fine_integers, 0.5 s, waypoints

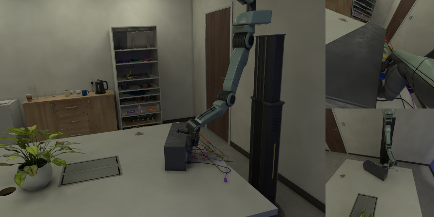R 507 107 865, 13 -12 -99, -47 -88 4, 15, tips 21 33 128, 23 81 130, 8 52 87, -13 49 77. Base. Camera 927 1598 1574, -16 -95 -26, -98 18 -5
50675,10745,86518,29590,-7363,2315,1459,2105,3290,12831,2296,8111,12970,838,5208,8708,-1327,4860,7739,0,0,0

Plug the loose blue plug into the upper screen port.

49941,10904,86621,29759,-7431,2249,1439,2217,3318,12899,2296,8124,13106,738,5208,8908,-1327,4867,7969,2,0,0
